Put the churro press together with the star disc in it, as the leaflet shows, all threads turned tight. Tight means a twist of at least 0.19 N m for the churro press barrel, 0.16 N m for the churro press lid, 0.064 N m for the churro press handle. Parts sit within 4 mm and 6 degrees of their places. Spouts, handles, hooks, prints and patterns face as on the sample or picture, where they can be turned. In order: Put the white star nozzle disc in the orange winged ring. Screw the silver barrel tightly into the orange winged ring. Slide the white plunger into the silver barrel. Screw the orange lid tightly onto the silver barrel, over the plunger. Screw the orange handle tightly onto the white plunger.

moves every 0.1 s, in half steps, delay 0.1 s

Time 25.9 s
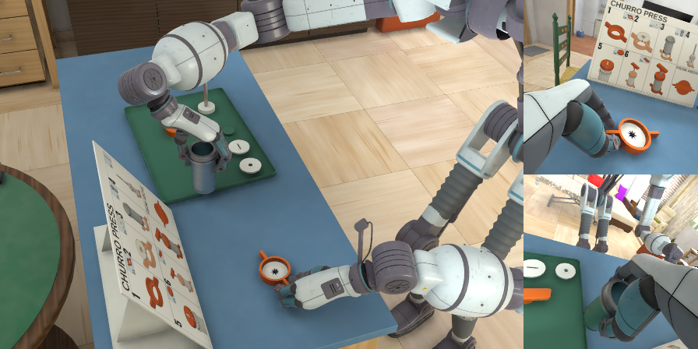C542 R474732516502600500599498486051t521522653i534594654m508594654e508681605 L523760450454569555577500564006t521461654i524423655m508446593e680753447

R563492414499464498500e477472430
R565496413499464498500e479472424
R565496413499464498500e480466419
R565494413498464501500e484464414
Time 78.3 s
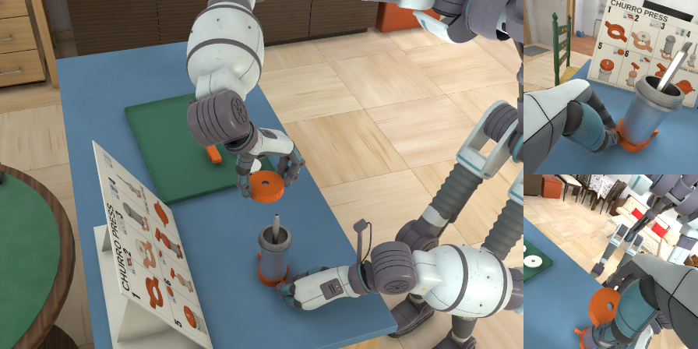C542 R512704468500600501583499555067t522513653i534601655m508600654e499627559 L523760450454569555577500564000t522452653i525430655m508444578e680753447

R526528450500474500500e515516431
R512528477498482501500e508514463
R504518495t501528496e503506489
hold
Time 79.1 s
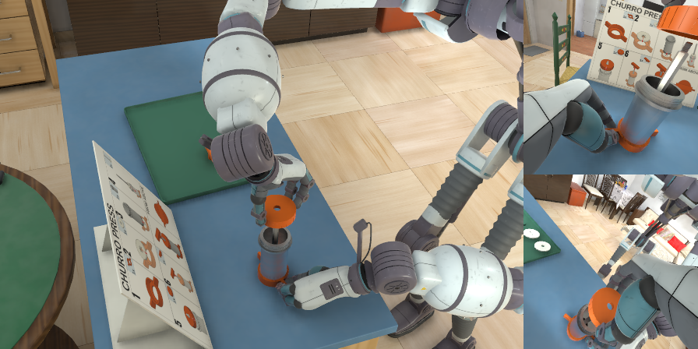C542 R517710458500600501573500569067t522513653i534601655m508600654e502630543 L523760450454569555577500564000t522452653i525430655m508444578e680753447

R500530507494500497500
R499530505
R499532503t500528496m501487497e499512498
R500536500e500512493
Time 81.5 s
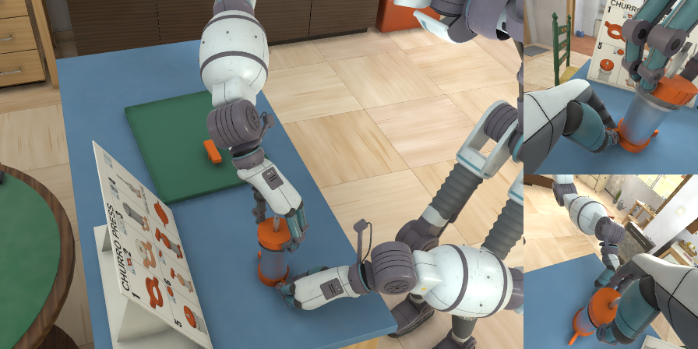C542 R517727459497600500566502425067t521513653i534601655m509600654e498634580 L523760450454569555577500564000t522452653i525430655m508444578e680753447

R500504500497550499500e507444512
R500504500498544501500
R500504500498544501500
R500504500498542501500
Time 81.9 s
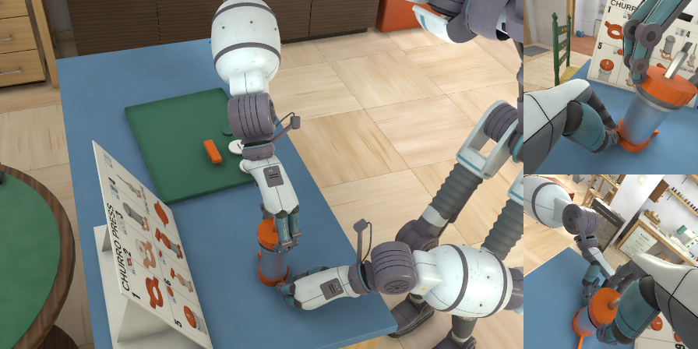C542 R517727459497600500534501406067t521513653i534601655m509600654e499621583 L523760450454569555577500564000t522452653i525430655m508444578e680753447

R500504500500536500500t503525497e518422464
R500504500500532500500e510462478
R500504500500532500500e498508508
R501504502500532500500e488548530
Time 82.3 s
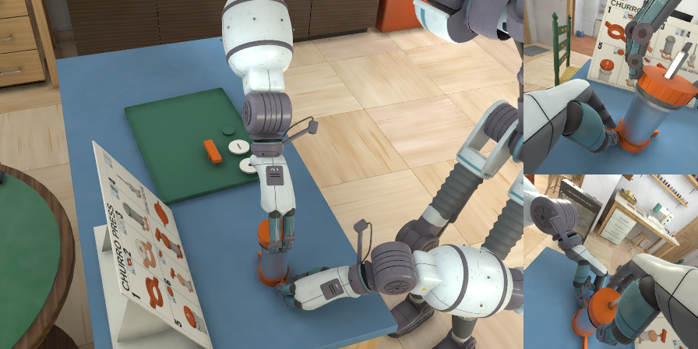C542 R517727459497600501509501400067t521513653i534601655m509600655e502607577 L523760449454569555577500564000t522452653i525430655m508444578e680753447

R499504503498532501500e485566541
R498504501498532501500e485572537
R500506500500540500500
R497506499500556500500
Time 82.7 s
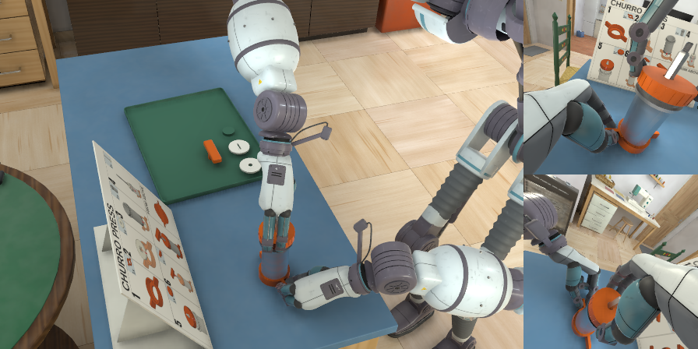C542 R517727459498600502485501401067t522513653i534601655m509600655e500618584 L523760450454569555577500564000t522452653i525429655m508444578e680753447

R497504499499570503500
R498506501499582503500
R499506498499598503500e494536434
R499504498501608502500e499524403
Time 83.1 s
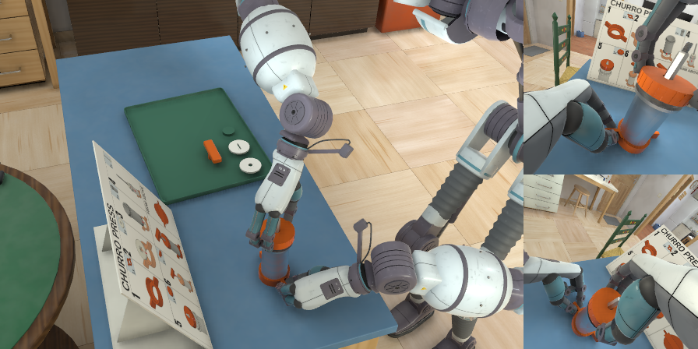C542 R517727459499600503436502423067t522513653i534601655m509600655e498629583 L523760450454569555577500564000t522452653i525429655m508444578e680753447

R501506497501612502500e502522390
R502506499501612502500e508526387
R500504500502612503500e515516382
R500504500504604502500e517518395
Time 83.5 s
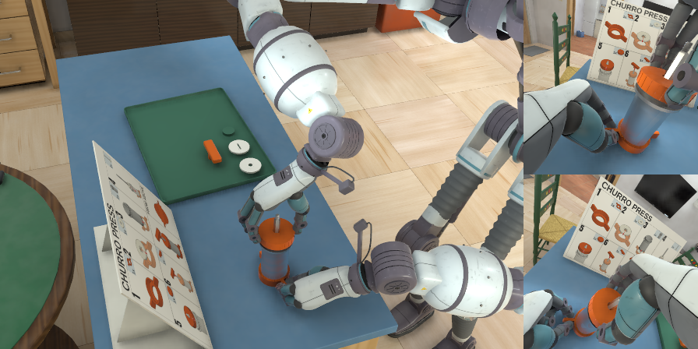C542 R517728460502600501400503494067t521513653i534600655m509600654e498634563 L523760450454569555577500564000t522452653i525429655m508444578e680753447

R502504499504588502500
R502504499504570500500e512520442
R500504500503550501500e512494453
R502504499503532501500e511480463
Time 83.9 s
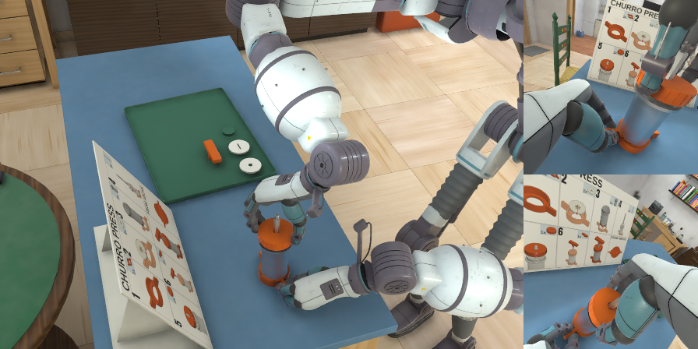C542 R517728460503600501414502551067t521513653i534600655m509600655e501638547 L523760450454569555577500564000t522452653i525429655m508444578e680753447

hold
hold
hold
R499502498t501514499i499494500m500493499
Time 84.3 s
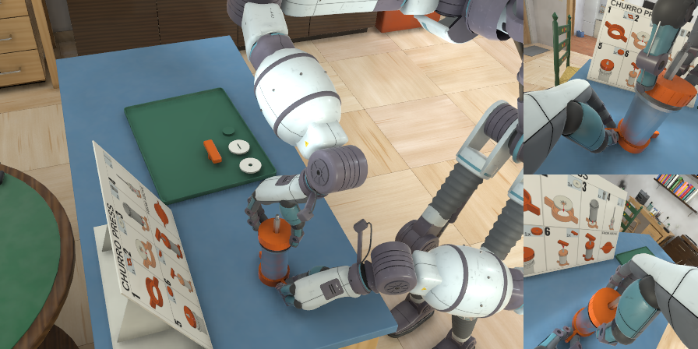C542 R517728460503600501419502559067t521513653i534601655m509600655e502636543 L523760450454569555577500564000t522452653i525429655m508444578e680753447

R499502498500496500500t500501500i500499500m500499500
R502502499500492500500t500499500i500501500m500501500
R504502500502488499500
R504502500502476499500t500499500i500501500m500501500
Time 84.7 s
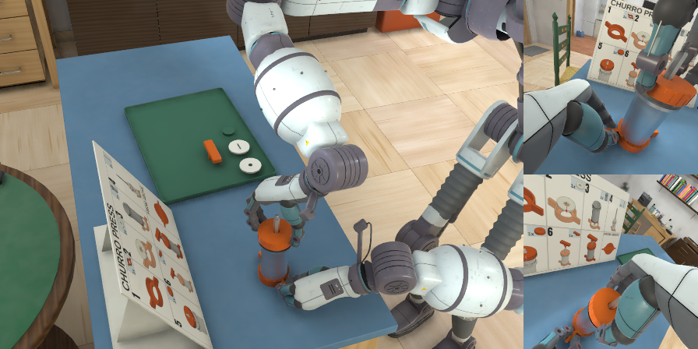C542 R517728460503600501417502556070t521511653i534602655m509601655e502635544 L523760450454569555577500564000t522452653i525429655m508444578e680753447

R503502501500460500500e497482518
R503500501500436500500t500495500i500504500m500504500
R502500499499416498500t500494500i499508500m501509500e489468560
R500500500499402498500t500492500i499512500m501514500
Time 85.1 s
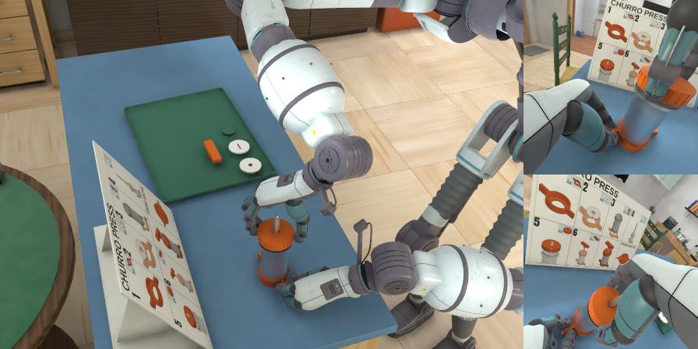C542 R517728459502600504403501523076t521508653i534606655m508605655e501632548 L523760449454569555577500564000t522452653i525429655m508444578e680753447

R498498501499394498500t500494500m501512499e488470595
R499500503499390498500i500504500m500505500
R501498502498390497500i500499500m500499500e492482613
R500502504498392497500e499480600 Le500502500
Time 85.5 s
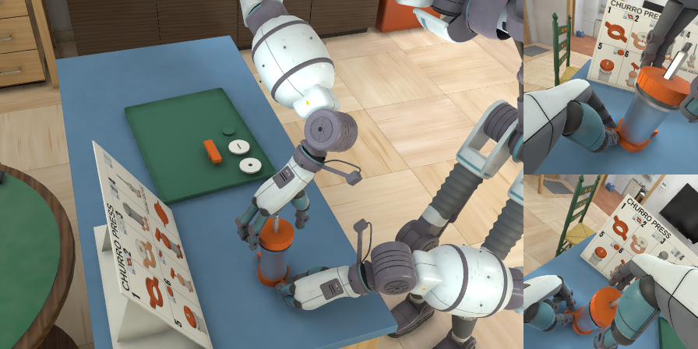C542 R517728459500600505415502448094t521501653i533616655m509617654e499626566 L523760450454569555577500564000t522452653i525429655m508444578e680753447

R498498501496398498500
R497494499496414498500e506464554
R501502502498430497500
R499498498498438497500
